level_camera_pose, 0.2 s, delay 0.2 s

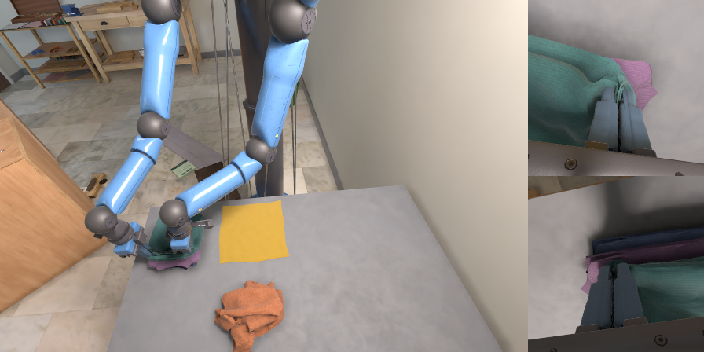R -451 769 377, 14 99 5, -6 -4 100, 6. L -313 769 387, -14 99 3, 7 4 -100, 6. Base. Camera 1643, -5 73 68, 100 6 0
R387692344514599505494496600006 L422692347486599503507504400006 B500500500

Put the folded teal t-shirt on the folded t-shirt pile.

R387695344513599501493500600006 L422695346486599499506500400007
